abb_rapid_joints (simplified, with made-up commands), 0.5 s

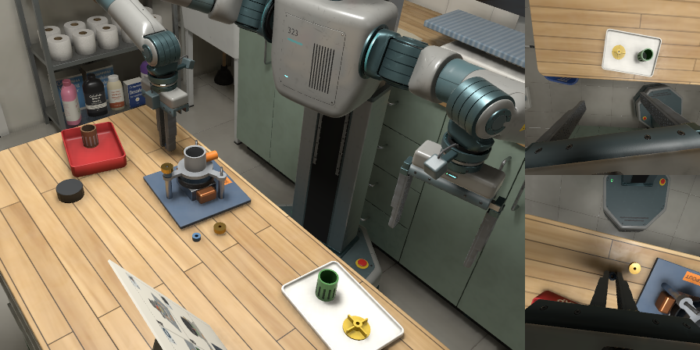R joints 114 40 -115 127 -81 72 88, 477 -177 23, 0 -1 -100, 12 99 -1, 17. L joints 111 75 -88 102 100 -110 29, 500 519 167, 0 -1 -100, 0 -100 1, 128. Torso joints 618. Camera 1188 658 777, -63 -47 -62, -63 78 5
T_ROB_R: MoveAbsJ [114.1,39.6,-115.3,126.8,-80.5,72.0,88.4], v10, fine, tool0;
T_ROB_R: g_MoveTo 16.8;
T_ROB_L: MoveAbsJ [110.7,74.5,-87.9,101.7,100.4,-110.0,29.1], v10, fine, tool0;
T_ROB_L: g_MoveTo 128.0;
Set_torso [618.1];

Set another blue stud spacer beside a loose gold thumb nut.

T_ROB_R: MoveAbsJ [113.3,39.6,-115.9,126.9,-81.7,71.5,90.2], v20, fine, tool0;
T_ROB_R: g_MoveTo 0.4;
